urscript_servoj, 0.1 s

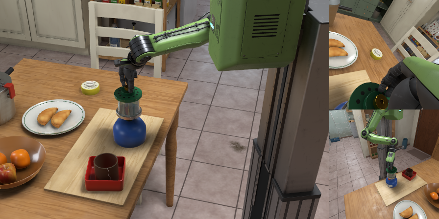R joints -24 42 117 -90 94, 309 -429 245, 0 -1 -100, 24 -97 1, 33, tips 15 22 124, 24 71 125, 6 71 125, -10 41 66. Torso joints 939. Base. Camera 395 953 1086, -13 -82 -56, -99 15 1
servoj([-0.4150, 0.7290, 2.0337, -1.5651, 1.6490])
rq_move(166)
set_thumb([0.015, 0.022, 0.124])
set_index([0.024, 0.071, 0.125])
set_middle([0.006, 0.071, 0.125])
set_ring([-0.010, 0.041, 0.066])
set_torso([0.939])
set_base([0.000, 0.000, 0.0000])

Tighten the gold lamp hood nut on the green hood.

servoj([-0.4040, 0.7199, 2.0348, -1.5747, 1.6389])
rq_move(207)
set_thumb([0.016, 0.038, 0.121])
set_index([0.023, 0.064, 0.124])
set_middle([0.006, 0.064, 0.123])
set_ring([-0.010, 0.041, 0.065])
set_base([0.000, 0.000, 0.0003])
